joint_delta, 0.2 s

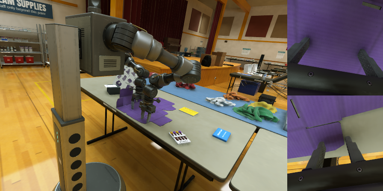R joints 70 29 -119 120 -59 -33 -8, 324 -185 827, 0 7 -100, 5 -100 -7, 44. L joints 69 1 -108 81 -69 -18 83, 437 26 815, 0 1 -100, 100 5 0, 106. Torso joints 845. Base. Camera -331 -813 1319, 66 67 -33, 74 -67 11

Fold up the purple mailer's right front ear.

R487502499484513497479500 L490496493482513499485500 T499 B500500500
